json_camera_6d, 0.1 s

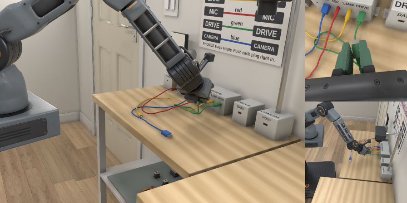R 163 -18 1013, 42 36 83, 83 21 -51, 16. Base. Camera 1207, 3 -94 -33
{"arm": {"position": [0.163, -0.018, 1.013], "rotation": [0.357, -0.910, 0.212, 0.835, 0.209, -0.509], "gripper": 0.016}, "base": [0.000, 0.000, 0.000]}

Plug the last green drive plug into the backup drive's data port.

{"arm": {"position": [0.185, -0.012, 1.000], "rotation": [0.437, -0.886, 0.153, 0.729, 0.249, -0.637], "gripper": 0.000}, "base": [0.000, 0.000, 0.000]}
